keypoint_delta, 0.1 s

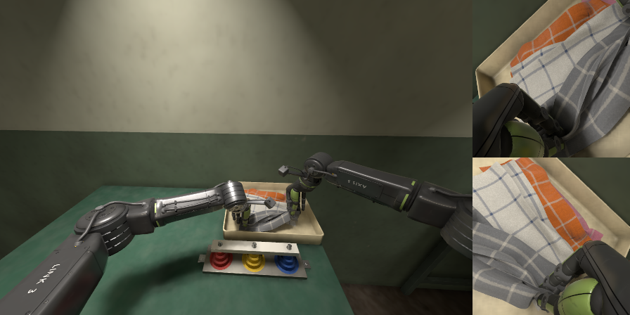R 212 446 447, -6 94 -35, -10 34 94, 0, tips 18 42 125, 22 54 127, 7 53 127, -12 47 122, -28 49 110. L 34 487 433, 3 100 -7, -20 -6 -98, 0, tips 16 -41 125, 22 -52 126, 6 -48 124, -13 -47 122, -28 -49 109. Base. Camera 1308, 0 44 90, 100 0 0

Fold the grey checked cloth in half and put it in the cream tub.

R500500500t503539477i497474487m498486492r500500500l500500500 L499501497501499499501500499t505459476i496525488m499510495r500500500l501499500 B500500500
